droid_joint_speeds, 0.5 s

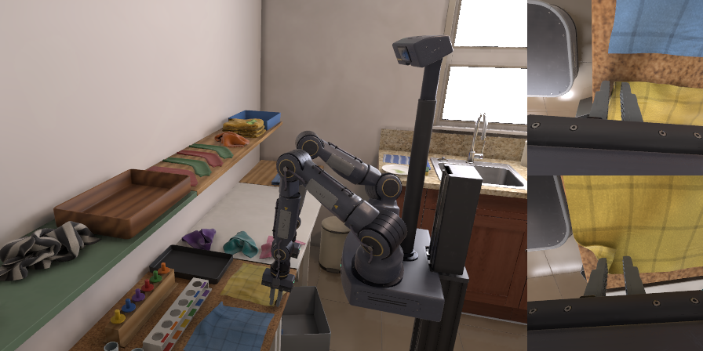R joints -26 68 -20 108 -26 6 132, 422 -95 778, 10 0 -100, 100 1 10, 20. L joints -26 71 -22 112 14 -1 -86, 400 109 762, 10 0 -99, 99 1 10, 14. Torso joints 593. Base. Camera 112 1266 1670, 27 -91 -33, -96 -29 1

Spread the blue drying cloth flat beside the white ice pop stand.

[-0.06, -0.06, -0.03, 0.09, 0.02, -0.02, 0.01, 0.77, -0.05, -0.08, -0.01, 0.09, 0.00, 0.00, 0.01, 0.77, 0.000, 0.000, 0.000, 0.000]
